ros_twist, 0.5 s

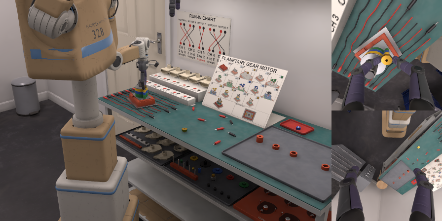R 385 -140 638, 0 0 -100, 0 100 0, 126, tips 0 -74 146, 0 74 147. L 126 563 119, 0 1 -100, 4 -100 0, 24, tips 0 20 146, 0 -20 146. Base. Camera 529 -1328 809, -14 91 -40, 99 14 -1

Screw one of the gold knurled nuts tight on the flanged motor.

right_twist: {linear: {x: 0.000, y: 0.000, z: 0.000}, angular: {x: 0.00, y: 0.00, z: 0.00}}
right_gripper: {position: 0.126}
right_thumb: {thumb_x: 0.000, thumb_y: 0.000, thumb_z: 0.000}
right_index: {index_x: 0.000, index_y: 0.000, index_z: 0.000}
left_twist: {linear: {x: 0.002, y: 0.000, z: 0.000}, angular: {x: -0.01, y: 0.01, z: -1.37}}
left_gripper: {position: 0.005}
left_thumb: {thumb_x: 0.000, thumb_y: -0.038, thumb_z: -0.017}
left_index: {index_x: 0.000, index_y: 0.053, index_z: -0.026}
cmd_vel: {linear: {x: 0.000, y: 0.000}, angular: {z: 0.000}}
